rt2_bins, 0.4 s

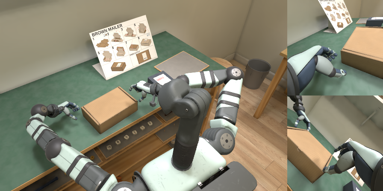R 516 -106 945, 41 29 -87, 84 26 48, 40, tips 12 3 105, 13 75 105, 5 36 63, -9 34 55. L 642 177 855, -32 -56 -77, -87 50 0, 52, tips 13 -7 105, 18 -72 106, 4 -71 105, -10 -72 102. Base. Camera -204 327 1753, 60 -40 -70, -55 -84 1

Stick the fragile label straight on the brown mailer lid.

0 114 51 137 141 104 112 187 128 132 128 128 123 128 128 128 128 128 128 128 110 133 163 175 73 87 120 128 124 128 128 133 128 128 133 128 128 133 128 128 128 128
